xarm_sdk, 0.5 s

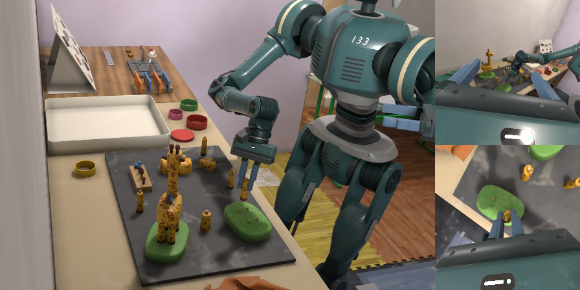R 451 32 120, 30 16 -94, 48 -88 1, 16. L 299 296 402, 56 -83 -7, -83 -54 -13, 110. Base. Camera 1291 849 845, -59 -66 -46, -78 63 9
right.set_servo_cartesian([450.7, 31.7, 120.1, 179.4, -20.0, 29.2])
right.set_gripper_position(120)
left.set_servo_cartesian([299.5, 296.1, 402.3, -119.1, -81.7, -117.3])
left.set_gripper_position(850)
base.move(0.0, 0.0, 0.0)

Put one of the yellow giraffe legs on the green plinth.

right.set_servo_cartesian([445.8, 70.2, 107.5, 179.8, -20.1, 32.8])
right.set_gripper_position(0)
left.set_servo_cartesian([299.4, 296.1, 402.8, -118.8, -81.7, -117.7])
base.move(-0.1, -0.1, 0.0)
